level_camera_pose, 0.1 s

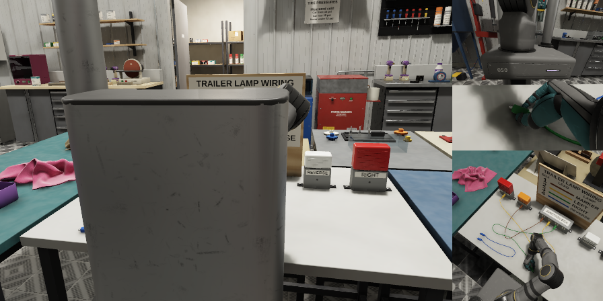R 25 451 757, 51 77 -40, -62 0 -79, 5, tips 13 26 104, 13 49 105, 6 37 62. Base. Camera 463, -1 29 96, 100 3 0
R506613439551577460438500421005t500500500i500500500m500500500 B500500500

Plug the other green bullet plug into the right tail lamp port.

R507611440551577460438500421000t501511497i502490497m500500497
